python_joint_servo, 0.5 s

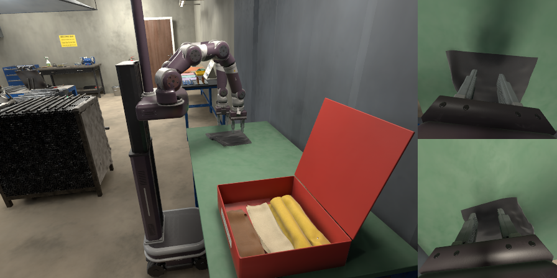R joints -24 51 23 85 0 22 -65, 438 -19 102, -1 0 -100, -100 2 1, 46. L joints -1 47 28 102 0 4 -91, 385 186 77, -2 0 -100, 100 -1 -2, 46. Torso joints 882. Base. Camera 107 -1323 631, 11 91 -40, 99 -13 -4
right.servo_j([-0.422, 0.886, 0.404, 1.483, 0.007, 0.381, -1.138])
right.gripper.move(0.046)
left.servo_j([-0.010, 0.828, 0.483, 1.784, 0.008, 0.062, -1.584])
left.gripper.move(0.046)
torso.move(0.882)
base.move(0.000, 0.000, 0.000)

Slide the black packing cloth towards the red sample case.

right.servo_j([-0.448, 1.203, 0.156, 1.244, 0.008, 0.545, -1.111])
left.servo_j([0.016, 0.969, 0.425, 1.436, 0.008, 0.318, -1.608])
torso.move(0.880)
